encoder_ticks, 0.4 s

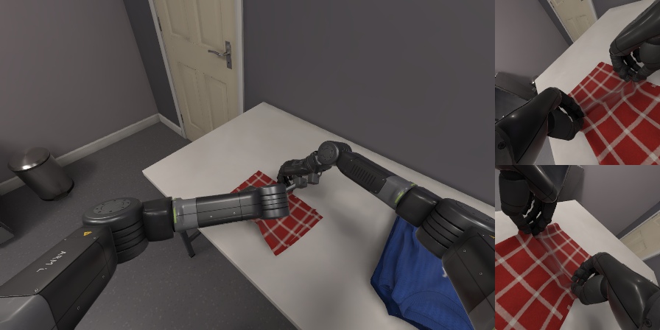R joints 56 33 -65 63 88 -52 -38, 567 -168 871, -5 4 -100, 58 82 0, 0, tips 16 44 122, 22 57 125, 4 55 124, -12 52 122, -28 54 110. L joints 61 3 -88 83 25 -95 110, 471 -49 888, 3 -6 -100, -87 -48 0, 0, tips 16 -43 122, 21 -57 125, 5 -56 124, -12 -54 122, -28 -55 109. Torso joints 391. Base. Head -3 45. Camera 75 -6 1486, 71 -4 -71, -5 -100 0
2687,2419,1304,2764,3052,1458,1617,0,16,44,122,22,57,125,4,55,124,-12,52,122,-28,54,110,2737,2084,1042,2993,2329,962,3302,0,16,-43,122,21,-57,125,5,-56,124,-12,-54,122,-28,-55,109,391,0,0,2048,2015,2557

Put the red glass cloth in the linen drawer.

2697,2423,1279,2763,3069,1471,1616,0,16,52,119,20,49,123,4,53,123,-12,53,122,-28,55,110,2737,2084,1042,2993,2329,961,3302,0,17,-52,118,20,-50,122,5,-55,123,-12,-54,122,-28,-56,109,391,0,0,2048,2015,2557
